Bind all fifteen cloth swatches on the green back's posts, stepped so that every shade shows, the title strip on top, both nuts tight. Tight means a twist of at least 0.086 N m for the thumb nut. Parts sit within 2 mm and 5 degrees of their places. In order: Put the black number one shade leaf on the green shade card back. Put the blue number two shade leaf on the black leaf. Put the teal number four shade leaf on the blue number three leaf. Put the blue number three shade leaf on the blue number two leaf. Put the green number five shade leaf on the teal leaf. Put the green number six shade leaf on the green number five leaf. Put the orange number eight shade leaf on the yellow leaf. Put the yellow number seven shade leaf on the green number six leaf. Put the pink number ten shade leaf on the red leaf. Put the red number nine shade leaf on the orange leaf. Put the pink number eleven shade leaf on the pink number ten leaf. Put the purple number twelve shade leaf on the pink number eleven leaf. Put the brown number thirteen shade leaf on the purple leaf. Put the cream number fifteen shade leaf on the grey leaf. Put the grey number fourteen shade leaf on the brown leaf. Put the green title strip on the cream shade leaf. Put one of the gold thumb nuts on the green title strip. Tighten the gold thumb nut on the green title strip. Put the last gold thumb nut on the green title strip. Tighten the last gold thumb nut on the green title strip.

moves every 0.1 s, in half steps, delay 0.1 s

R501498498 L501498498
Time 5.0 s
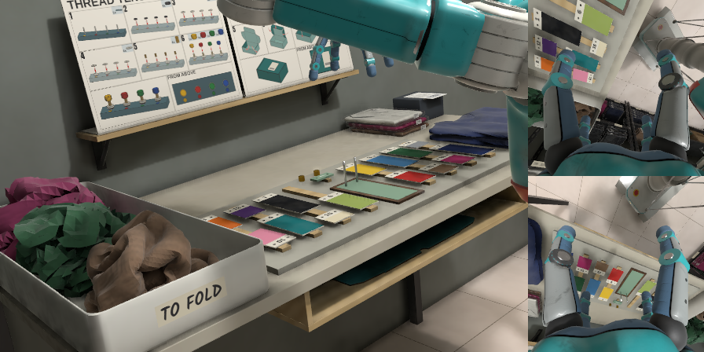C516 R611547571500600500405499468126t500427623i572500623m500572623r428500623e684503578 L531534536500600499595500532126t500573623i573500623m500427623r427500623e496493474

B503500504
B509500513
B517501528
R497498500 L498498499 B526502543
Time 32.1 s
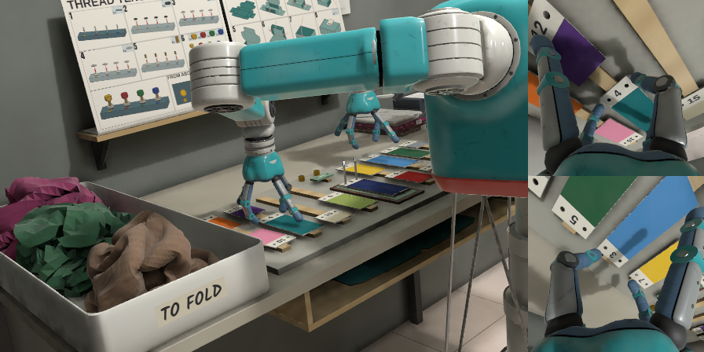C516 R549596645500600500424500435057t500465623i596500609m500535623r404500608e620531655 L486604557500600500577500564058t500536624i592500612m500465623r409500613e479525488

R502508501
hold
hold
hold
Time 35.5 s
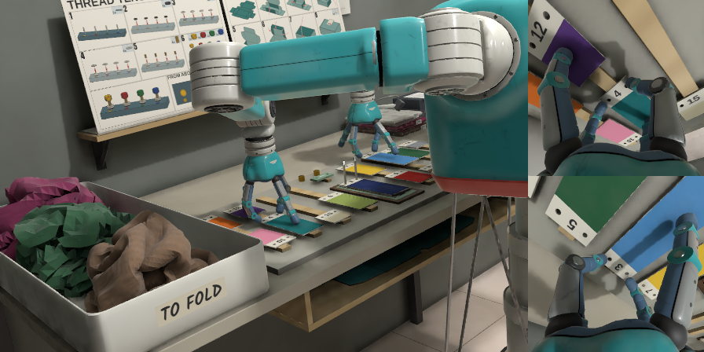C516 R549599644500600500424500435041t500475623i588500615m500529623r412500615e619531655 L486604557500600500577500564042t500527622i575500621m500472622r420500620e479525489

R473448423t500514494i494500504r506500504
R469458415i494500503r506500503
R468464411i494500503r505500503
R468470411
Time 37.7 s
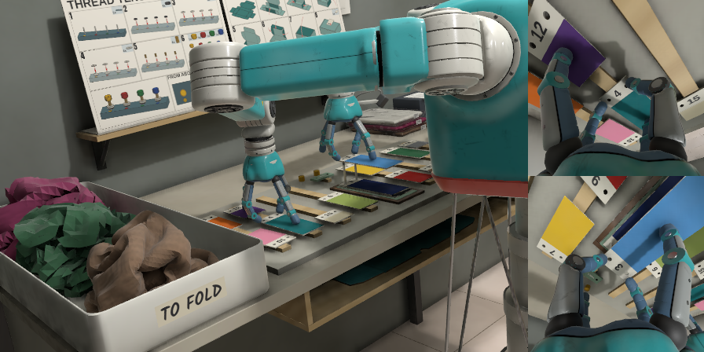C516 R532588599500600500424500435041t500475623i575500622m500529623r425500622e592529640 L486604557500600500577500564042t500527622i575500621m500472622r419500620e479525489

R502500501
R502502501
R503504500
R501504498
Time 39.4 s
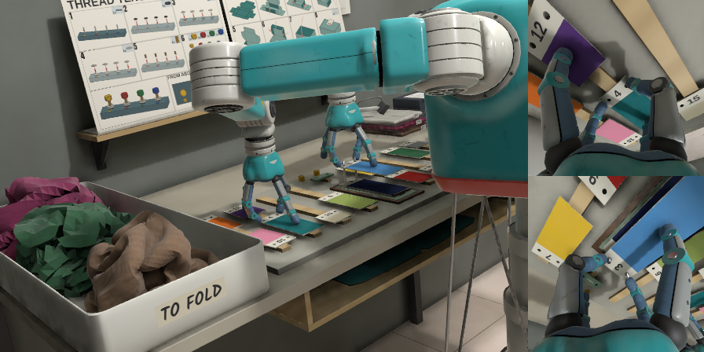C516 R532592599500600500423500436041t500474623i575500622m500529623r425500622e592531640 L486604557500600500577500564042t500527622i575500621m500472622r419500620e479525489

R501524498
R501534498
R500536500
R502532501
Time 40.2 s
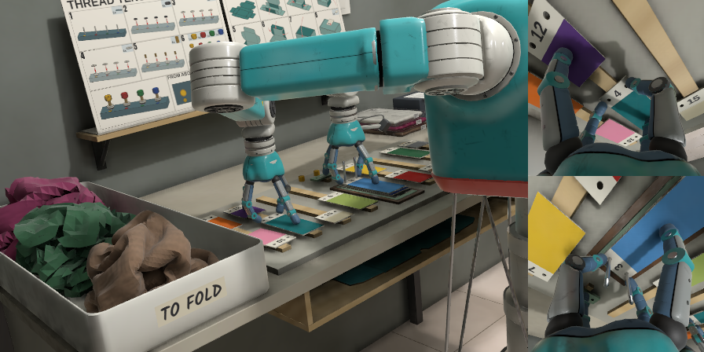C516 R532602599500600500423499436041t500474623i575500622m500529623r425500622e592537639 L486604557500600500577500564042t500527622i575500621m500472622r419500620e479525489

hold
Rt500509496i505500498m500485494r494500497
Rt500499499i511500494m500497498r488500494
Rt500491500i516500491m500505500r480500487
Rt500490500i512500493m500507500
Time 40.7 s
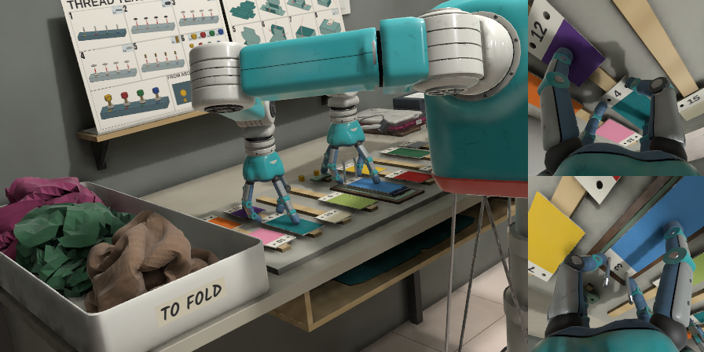C516 R532602599500600500423499436043t500472623i585500617m500529622r414500616e592537639 L486604557500600500577500564042t500527622i575500621m500472622r419500620e479525489

Rt500490501i510500492m500508501
Rt500496500i506500494m500504500r495500495
Ri503500497r497500497
Rt500501500i502500498r497500497 L501498498
Ri504500496r498500498 L503484500
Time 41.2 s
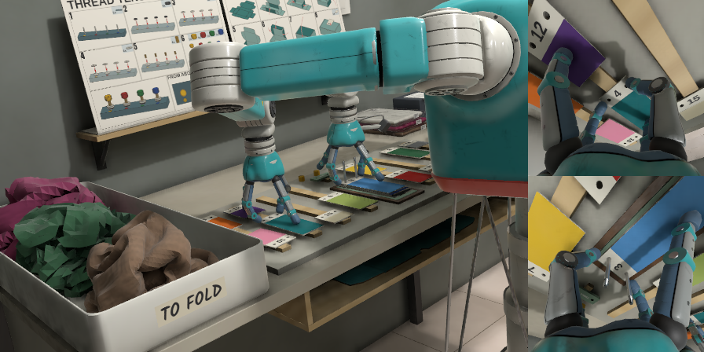C516 R532602599500600500423500436058t500464623i592500612m500535623r407500611e592537639 L486604557500600500577500564042t500527622i575500621m500472622r419500620e479525489

R501494498r498500498 L506466505
R503478500 L526452522
R503458500r498500498 L551448542
R500436500r498500498 L565456556
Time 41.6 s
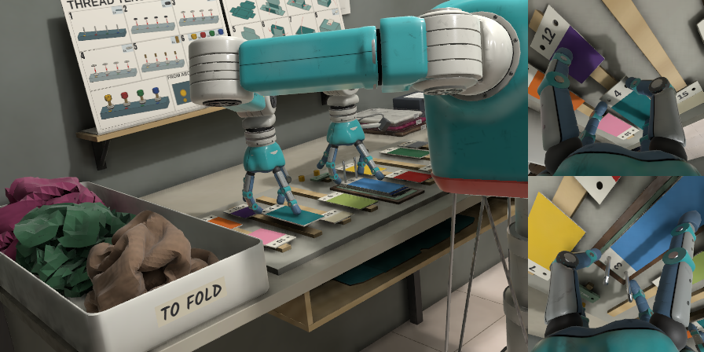C516 R532599599500600500423500436058t500464623i592500612m500535623r408500612e592535640 L490597560500600500577500564042t500527622i575500621m500472623r419500620e480521493

R503426505r498500498 L570468563
R518436528r498500498 L573472566
R534458557e546470535 L573474566
R546484580 L574474567
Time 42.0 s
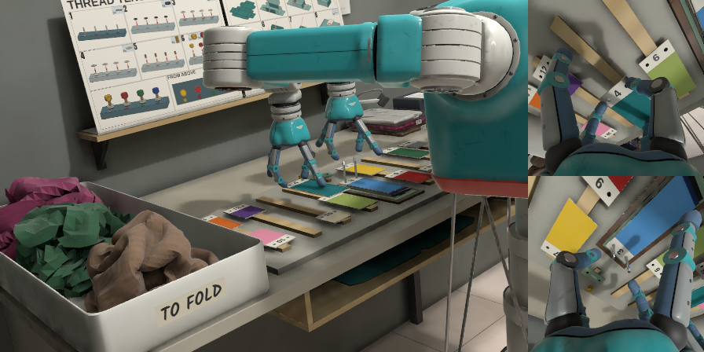C516 R534586603500600500423500436057t500465623i592500612m500535623r410500613e597527644 L505590574500600500577500564042t500527622i575500621m500472623r419500620e486520508

R551502589501498498500 L576476565
R552512590r496500497 L576482565
R551512592 L574488567
R553514593 L570494563
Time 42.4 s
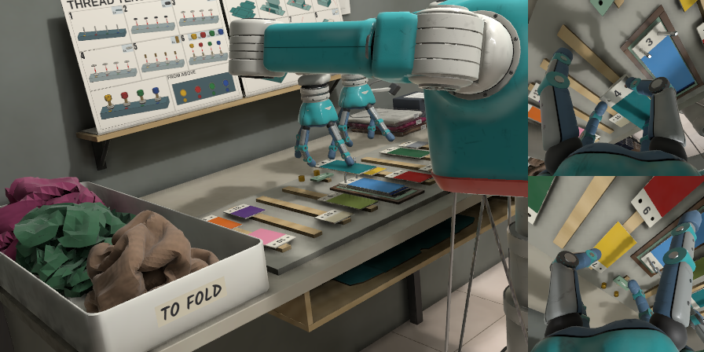C516 R545587623500600500424500435057t500465623i592500612m500535623r409500613e614527653 L521586589500600500577500564042t500527622i575500621m500472623r418500620e498519524

R553516593r497500497 L562496554
R553516593500500500500r497500497 L542508534
R552514590r497500497e564492514 L518518515
R548516584r498500498 L505514504
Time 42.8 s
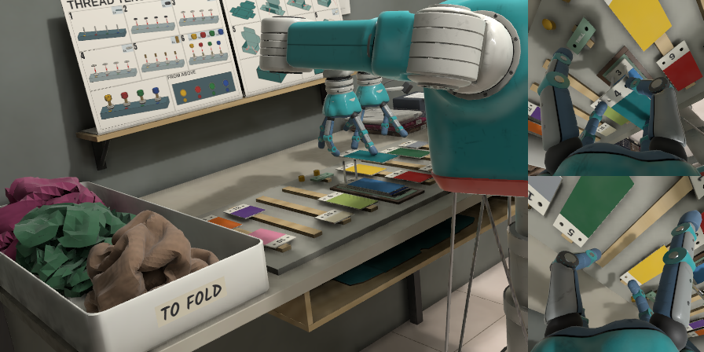C516 R556591644500600500424500435057t500465623i592500612m500535623r407500612e629527657 L532588599500600500577500564042t500527622i575500621m500472623r418500620e506521533

R541518573
R529524550
R516526524r496500496
R506518508
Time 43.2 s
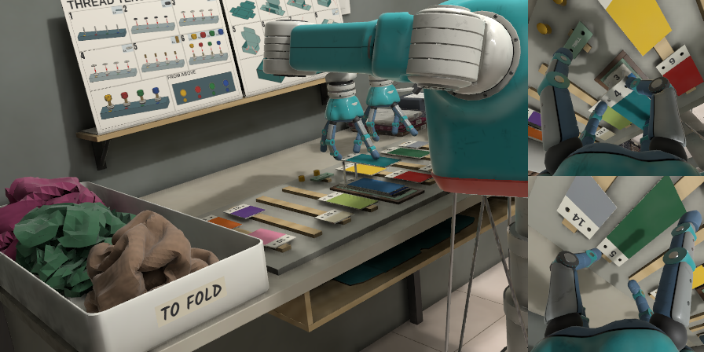C516 R563595657500600500424500435057t500465623i592500612m500535623r408500612e635527658 L533589599500600500577500564042t500527622i575500621m500472623r418500620e506522533

R502508501
hold
R501498498
hold
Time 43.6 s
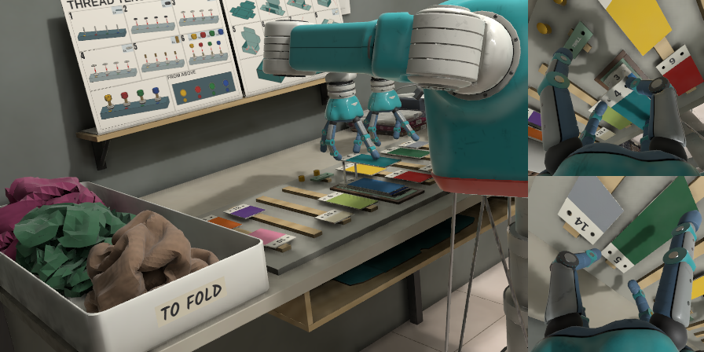C516 R564598658500600500424500435057t500465623i592500612m500535623r408500612e635529658 L533589599500600500577500564042t500527622i575500621m500472623r418500619e506522533

hold
R501500498
R501504498 L501500498
R501506498 L501502498
R501508498 L501506498
R501508498 L500506497
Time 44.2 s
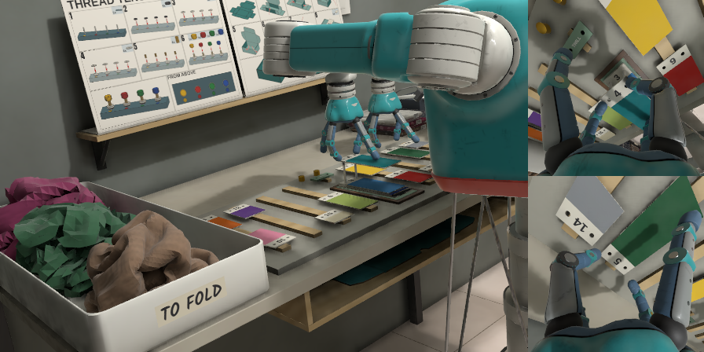C516 R564600658500600500424500435057t500465623i592500612m500535623r408500612e635530658 L532590599500600500577500564042t500527622i575500621m500472623r418500619e506522533

R501508498 L500506497
R500508497 L501504498
R500506497 L503504503
R501504498 L502502504
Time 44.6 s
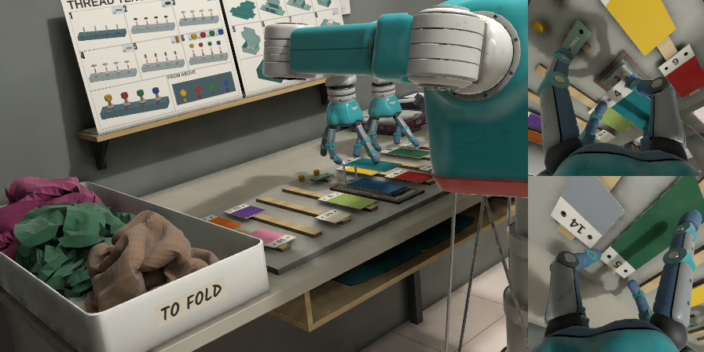C516 R564602658500600500424500435057t500465623i592500612m500535623r408500612e635531658 L532592599500600500577500564042t500527622i575500621m500472623r418500619e507523533

R503504500 L499502502
L498500499
L503500497
L504502495
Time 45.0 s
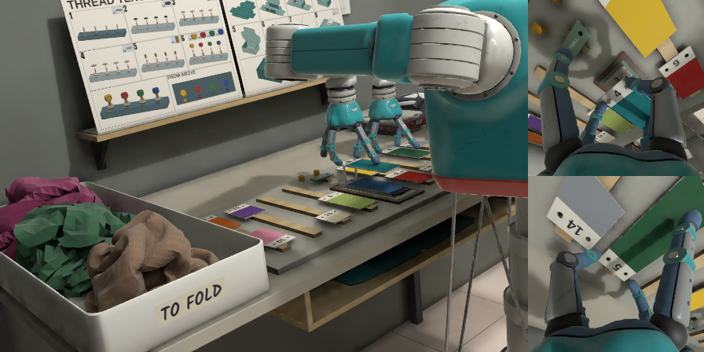C516 R564603658500600500424500435057t500465623i592500612m500535623r408500612e635531658 L532592599500600500577500564042t500527622i575500621m500472623r417500619e507524533

L503502497
L501504498
hold
hold
L501500498
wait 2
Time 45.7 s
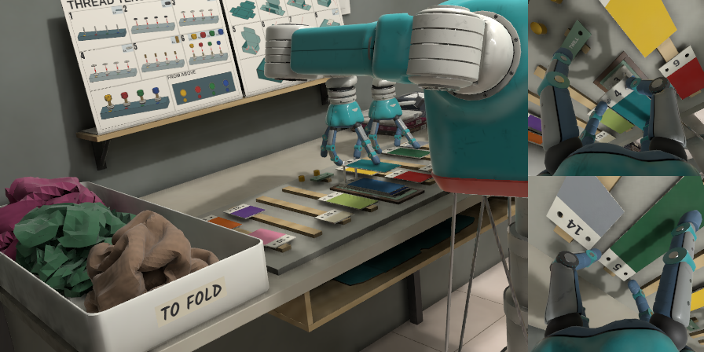C516 R564603658500600500424500435057t500465623i592500612m500535623r408500612e635531658 L532592599500600500577500564042t500527622i575500621m500472622r417500619e507524533

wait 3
Rt500508500m500493500
R503498500t500506500m500496500 L500500497
R503500500t500506498i503500497m500492498r497500497 L500500497498500499500
Rt500505500i504500496m500496500r496500496 L503500500
Rt500505500 L506498499
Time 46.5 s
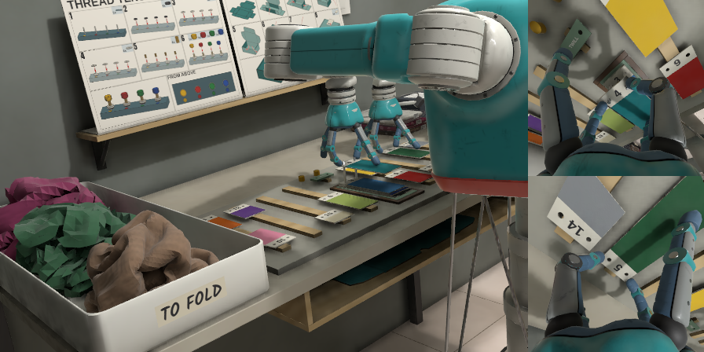C516 R564604658500600500424500435046t500471623i592500612m500530622r408500612e635531658 L532593599500600499577500564042t500527622i575500621m500472623r417500619e507524533

Rm500497501 L505500497
Rt500503500m500496500 L502500494
R501502498t500500499m500495500 L498500496
hold
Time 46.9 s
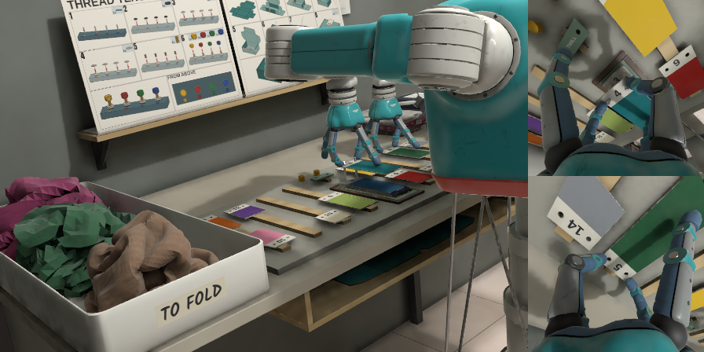C516 R564603658500600500424500435042t500474623i592500612m500530623r408500612e635531658 L533593599500600500577500564042t500527622i575500621m500472623r417500619e507524533

Rt500503499m500497499 L499498502
Rt500509497i502500498m500490496r498500498
Rt500514495i499500501m500482493r501500500 L503500500
Rt500516494i497500503m500479492r503500502
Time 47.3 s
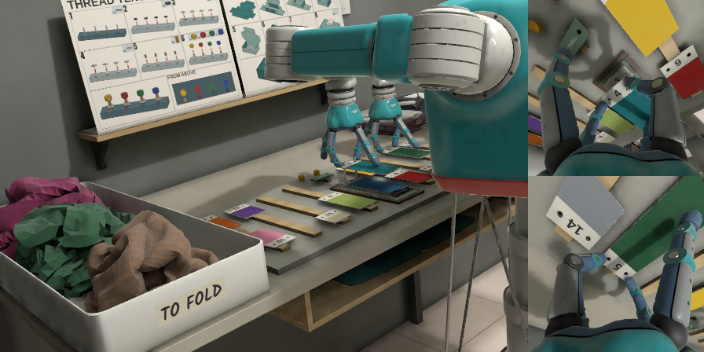C516 R564603658500600500424500435042t500473623i592500612m500528623r408500612e635531658 L532593599500600499577500564042t500527622i575500621m500472623r417500619e507524533

Ri496500503r504500503
Ri495500503r503500502
Ri496500503
Ri495500503
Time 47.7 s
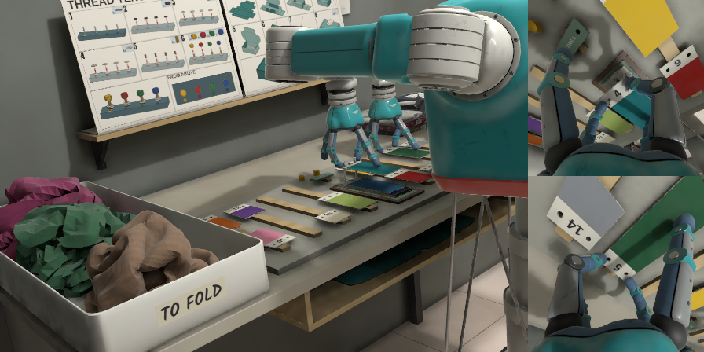C516 R564603658500600500424500435042t500474623i587500616m500529623r416500618e635531658 L533593599500600499577500564042t500527622i575500621m500472623r417500619e507525533

Ri495500503r499500499 L501502498
Ri497500502 L500514500
Ri497500502 L500526500
L500532500
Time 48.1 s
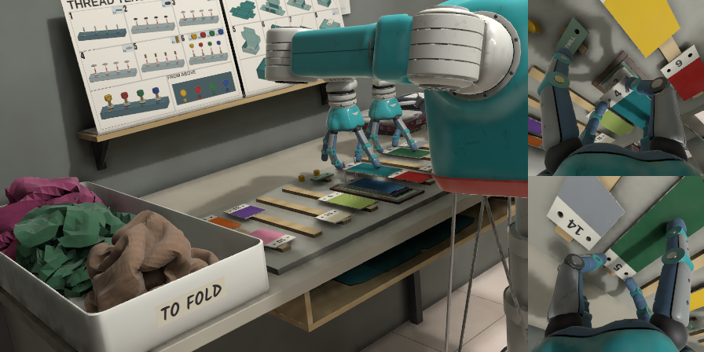C516 R564603658500600500424500435042t500474623i583500619m500529623r419500620e635531658 L533596599500600500577500564042t500527622i575500621m500472623r417500619e507527533

Ri499500500 L501530498
L501524498
L500514500
Ri497500501 L500504500
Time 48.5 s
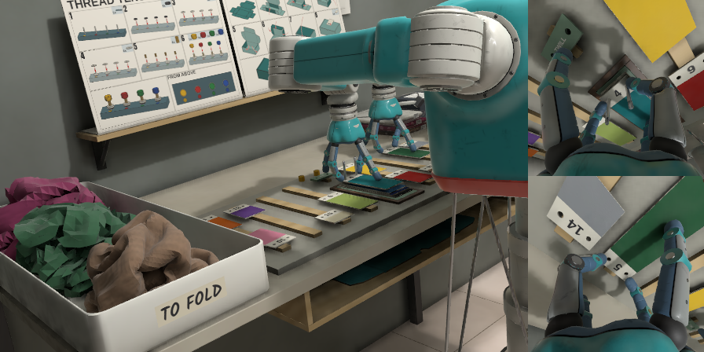C516 R564603658500600500424500435042t500474623i581500620m500529623r419500620e635531658 L533602599500600499577500564042t500527622i575500621m500472623r417500619e508530533

hold
Ri495500502
hold
L500498500
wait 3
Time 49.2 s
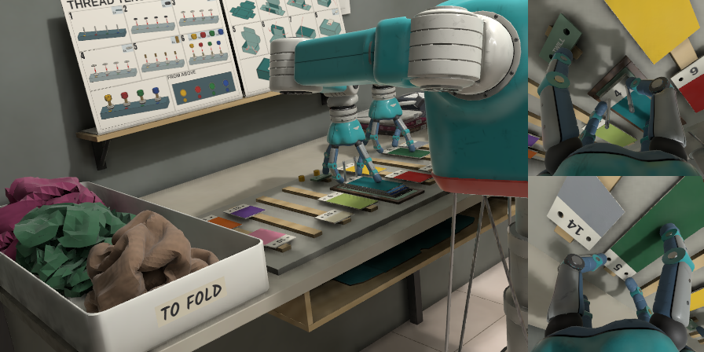C516 R564603658500600500424500435042t500474623i576500621m500529623r419500620e635531658 L532602599500600499577500564042t500527622i575500621m500472623r417500619e508530534

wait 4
Lm500518493r497500498
Lt500492497i505500498m500512495r496500497
Lt500501500i513500493m500501499r491500493
Lt500507501i517500490m500494501r492500494
Lt500508501i514500491m500492501r487500489
Lt500509501i511500492m500492501
Lt500507500m500496500
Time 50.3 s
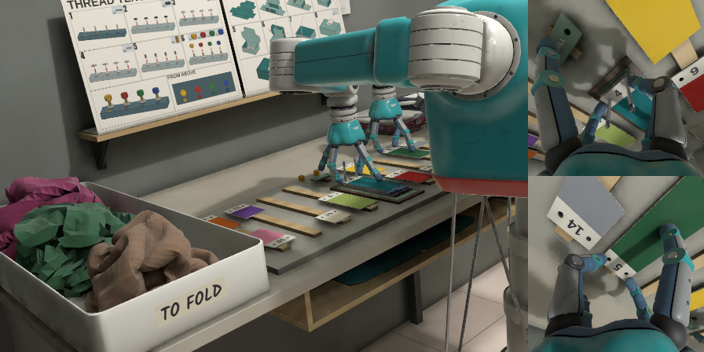C516 R564603658500600500424500435042t500474623i576500621m500529623r419500620e635531658 L532602599500600499577500564053t500533623i592500612m500467623r410500614e508530533

Lt500502500
R501498498 Lt500499500r497500497
R501482496 Lr497500497
R498464490 L501494498
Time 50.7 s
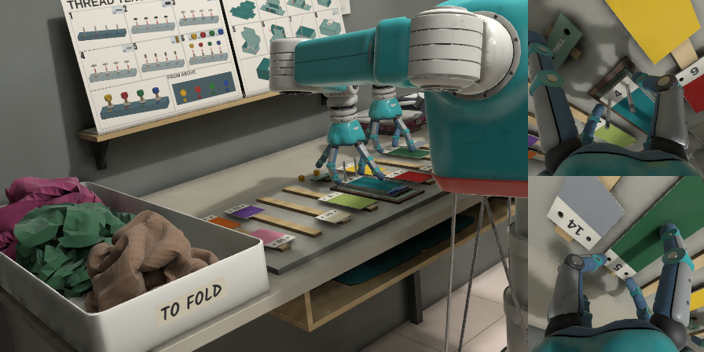C516 R564603658500600500424500435041t500474623i576500621m500529623r419500620e635531658 L532602599500600499577500564058t500536623i597500608m500465623r407500611e508530533

R483452465 L503478497
R467450436 L501460498
R457460417 L501442498
R452470411 L499432494
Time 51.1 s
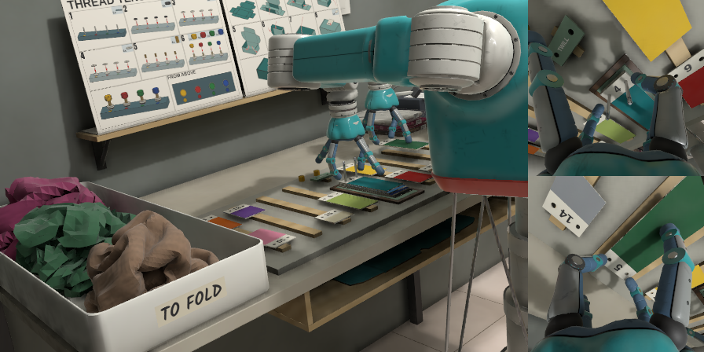C516 R559594649500600500424500435041t500475623i576500621m500529624r419500620e629528657 L532597599500600499577500564058t500536623i597500608m500465623r407500612e507525533

R452474408 L482438475
R452474408e434496482 L461460452
R452476408e428490477 L447486435
R450476407 L441508427
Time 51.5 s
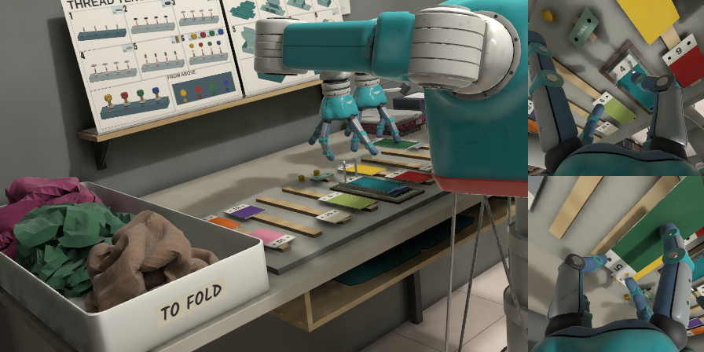C516 R548588628500600500424500435041t500475623i576500621m500529624r419500620e614527653 L527586592500600500577500564058t500536623i597500608m500465623r407500612e498519524

R450482409 L439520423500500500500
R452486408 L438524425
R453492409 L444526430
R459496421 L452524439500502500500
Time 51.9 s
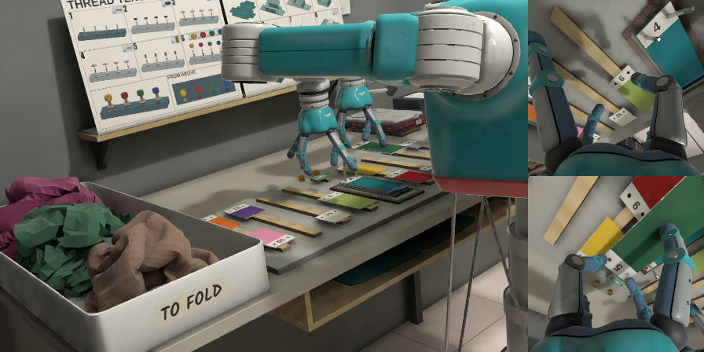C516 R537585608501600500424500435041t500475623i576500621m500529624r419500620e598528644 L513591576500600500577500564058t500536623i597500608m500465623r407500612e486521508

R474508450 L466518456
R488518474 L477512471
R496514492499500502500 L490504487
R501504498
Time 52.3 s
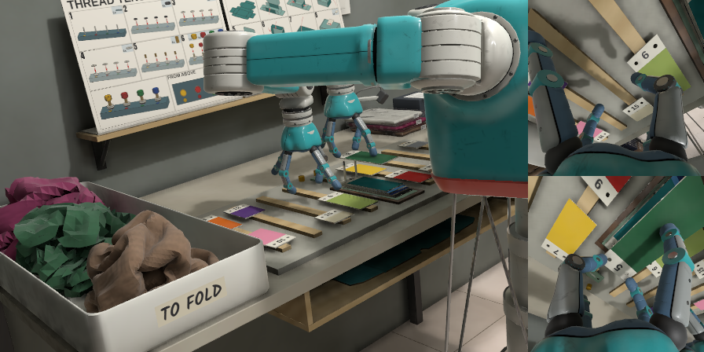C516 R532588598500600500424500435041t500475623i576500621m500529624r419500620e592530640 L506595567500600500578500563058t500536623i597500608m500465623r407500612e483522501

hold
hold
hold
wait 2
R503498500502502501500
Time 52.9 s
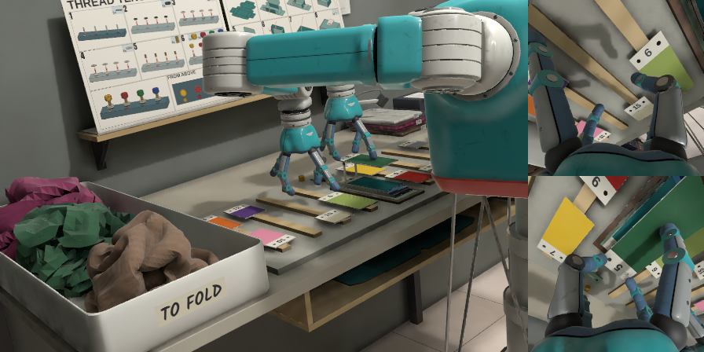C516 R532588599500600500424500435041t500475623i576500621m500529624r419500620e592530640 L506595567500600500578500563058t500536623i597500608m500465623r407500612e483522501

R503500500
hold
R500502500
R501506498
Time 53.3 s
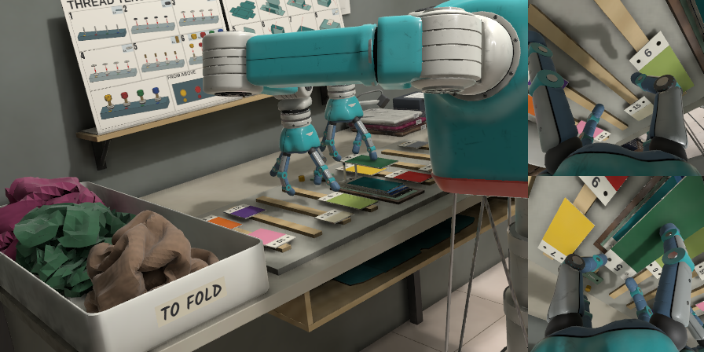C516 R532589599500600500423500436041t500475623i576500621m500529624r419500620e592530640 L506595567500600500578500563058t500536623i597500608m500465623r407500612e483522501

R500506497
R500508497
R503504500
R503502503
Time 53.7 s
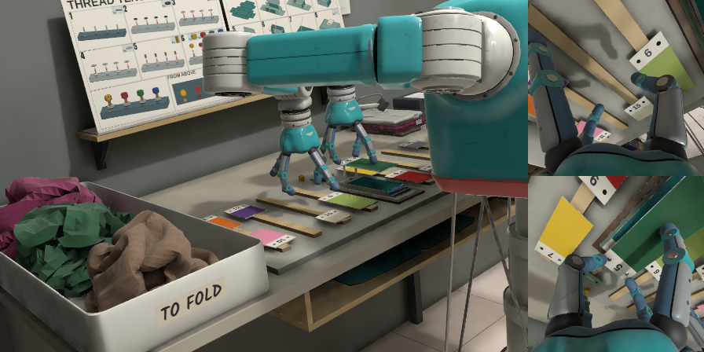C516 R532591599500600500423500436041t500475623i576500621m500529624r419500620e592531640 L506595567500600500578500563058t500536623i597500608m500465623r407500612e483522501

R500502503
R497502500
R501502498
R505502497
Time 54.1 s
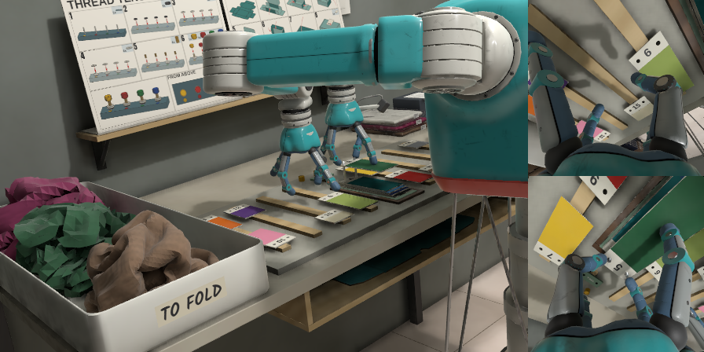C516 R532591599499600500423500436041t500474623i576500621m500529623r419500620e592532640 L506595567500600500578500563058t500536623i597500608m500465623r407500612e483522501

R504502498
R501504498
hold
R500498500
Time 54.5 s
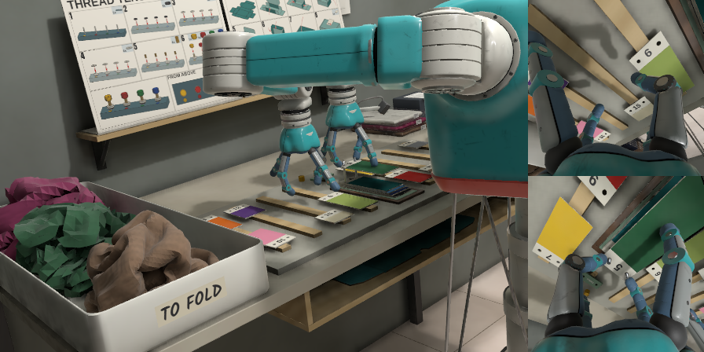C516 R532592599500600500423500436041t500474623i576500621m500529624r419500620e592532640 L506595567500600500578500563058t500536623i597500608m500465623r407500612e483522501

hold
R501496498
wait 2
R501508498
R501520498
R501528498
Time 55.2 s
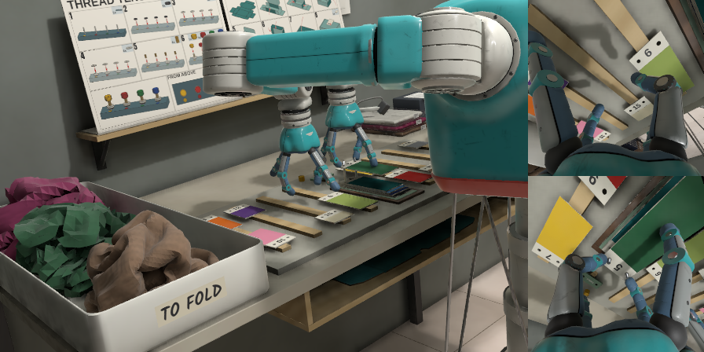C516 R532594599500600500423500436041t500474623i576500621m500529624r419500620e592533640 L506595567500600500578500563058t500536623i597500608m500465623r407500612e483522501

R501530498
R501526498
R502516501
R503506500
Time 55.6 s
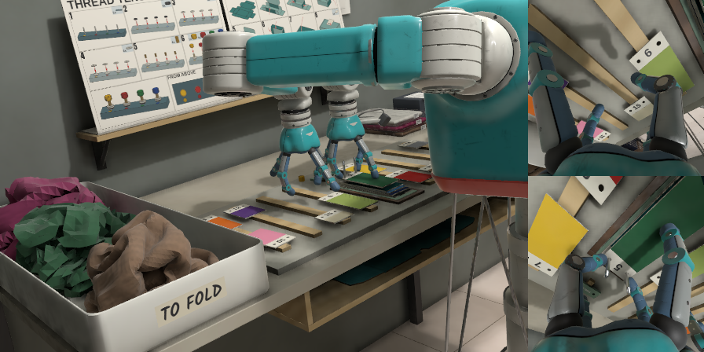C516 R532600599500600500423500436041t500474623i576500621m500529624r419500620e592537639 L506595567500600500578500563058t500536623i597500608m500465623r407500612e483522501

R501500498
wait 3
Rm500479491
Rt500509496i505500498m500485494r493500496
Rt500499499i513500493m500497498r489500492
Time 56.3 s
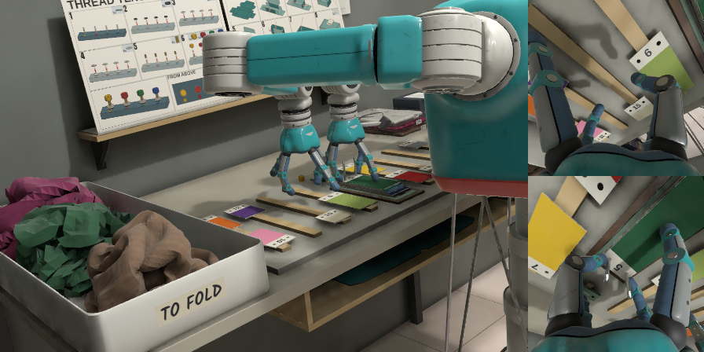C516 R532601599499600500423500436041t500474623i576500621m500529623r418500620e592537639 L506595567500600500578500563058t500536623i597500608m500465623r407500612e483522501

Rt500491500i516500490m500505500r491500493
Rt500490500i514500491m500507500r490500492
Ri510500493m500508501r493500494
Rt500497500i506500495m500505500
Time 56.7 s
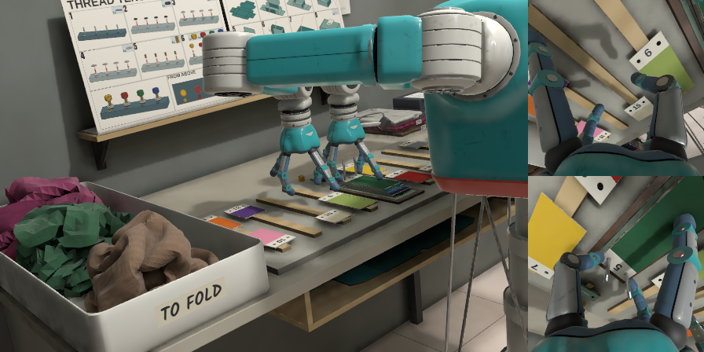C516 R532601599500600500423500436053t500466623i592500612m500533623r407500612e592537639 L506595567500600500578500563058t500536623i597500608m500465623r407500612e483522501

Rm500502500
hold
Ri503500497m500499500
R501494498i502500498
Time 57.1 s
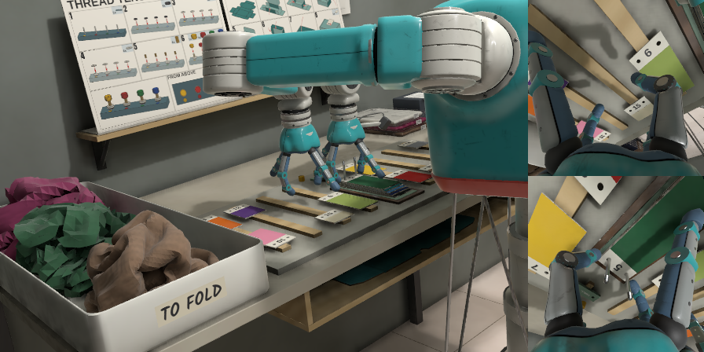C516 R532601599500600500423500436058t500465623i594500611m500536623r404500609e592537639 L506595567500600500578500563058t500536623i597500608m500465623r407500612e483522501

R501480498e497484500
R501462498
R503442500
R503432505 L504498501
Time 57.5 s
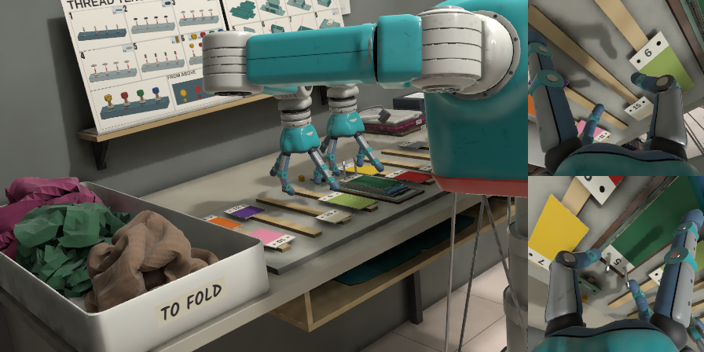C516 R532593599499600500423500436057t500465623i593500611m500535623r404500609e592532640 L506595567500600500578500563058t500536623i597500608m500465623r407500612e483522501

R512442533i502500498 L520496514
R524460564 L538496529
R532488586 L555498543
R536508597498498499500i502500498 L560504547
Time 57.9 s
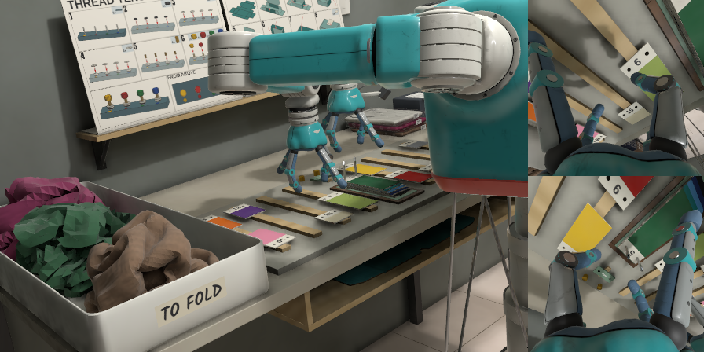C516 R536585611499600500423500436057t500465623i592500612m500535623r404500609e601528646 L513595573500600500578500563058t500536623i597500608m500465623r407500612e486523508

R536520600 L544512534
R536524600i502500498 L522518518
R534524593i502500498e553500523 L508516506
R532522584i502500498 L503508500
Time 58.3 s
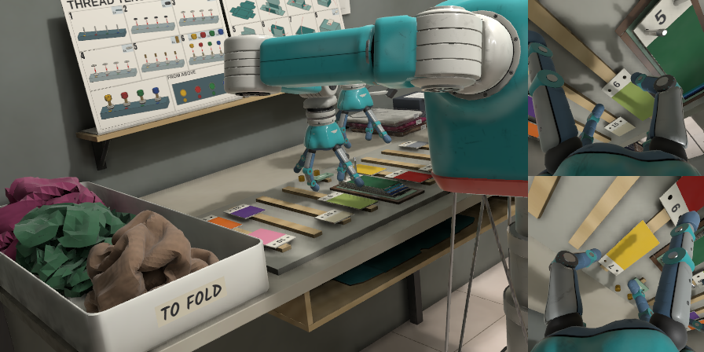C516 R544591633500600499424499435057t500465623i591500613m500535623r404500609e614529653 L519599579500600500578500563058t500536623i597500608m500465623r407500612e490526515

R524516564 L501502498
R515510541
R507504519i504500497
hold
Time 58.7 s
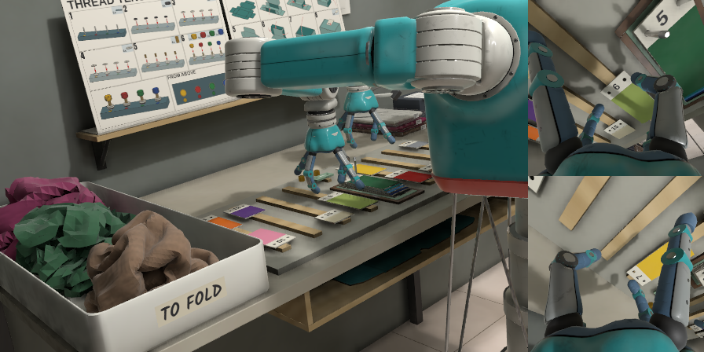C516 R547594643500600500424499435057t500465623i590500614m500535623r404500609e619530654 L519599579500600500578500563058t500536623i597500608m500465623r407500612e490526515

hold
Ri503500497
Ri503500497
Ri503500497
Ri502500498 L501504498
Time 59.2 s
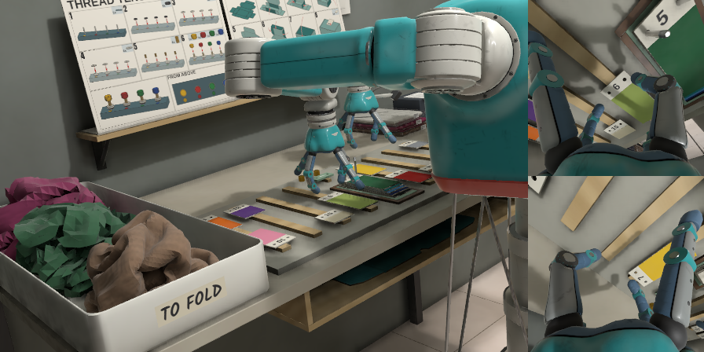C516 R547594643500600500424500435057t500465623i593500612m500535623r404500609e619530655 L519599579500600500578500563058t500536623i597500608m500465623r407500612e490526515

L500514500
L500520500500498500500
Ri504500496 L500516500
L500510500
